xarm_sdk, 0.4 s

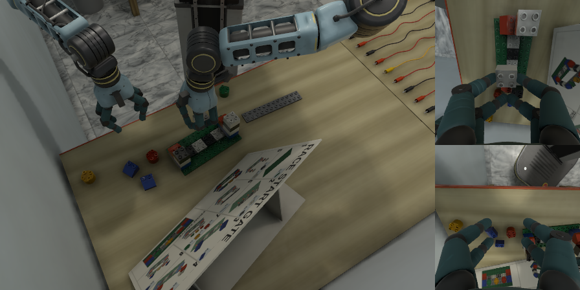R 354 -183 109, 9 10 -99, -55 83 3, 50, tips 19 -33 131, 19 33 131, -19 32 130, -19 -33 131. L 363 -9 121, 7 -12 -99, 77 64 -2, 25, tips 18 19 130, 19 -23 132, -19 -5 126, -19 5 126. Base. Camera 795 61 792, -48 -2 -88, -4 100 0
right.set_servo_cartesian([354.0, -182.8, 109.0, 178.4, 7.6, -146.6])
right.set_gripper_position(378)
right.move_thumb(18.8, -32.8, 130.9)
right.move_index(18.6, 33.1, 130.9)
right.move_middle(-18.6, 32.0, 130.4)
right.move_ring(-18.6, -32.5, 130.6)
left.set_servo_cartesian([362.6, -9.2, 121.2, -178.9, 7.8, 130.0])
left.set_gripper_position(191)
left.move_thumb(18.5, 18.8, 130.4)
left.move_index(18.6, -22.5, 131.5)
left.move_middle(-18.6, -5.4, 126.3)
left.move_ring(-18.6, 5.5, 126.3)
base.move(0.0, 0.0, 0.0)

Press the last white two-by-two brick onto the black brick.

right.set_servo_cartesian([354.0, -183.1, 108.9, 178.3, 7.6, -146.6])
right.set_gripper_position(379)
right.move_thumb(18.8, -33.1, 130.8)
right.move_middle(-18.6, 32.2, 130.5)
right.move_ring(-18.6, -32.7, 130.5)
left.set_servo_cartesian([435.5, -58.7, 104.1, -178.8, 8.6, 129.2])
left.set_gripper_position(76)
left.move_thumb(18.4, 0.8, 123.4)
left.move_index(18.6, 7.5, 117.5)
left.move_middle(-18.6, 6.6, 119.3)
left.move_ring(-18.6, -6.5, 119.3)
base.move(0.1, 0.1, 0.0)
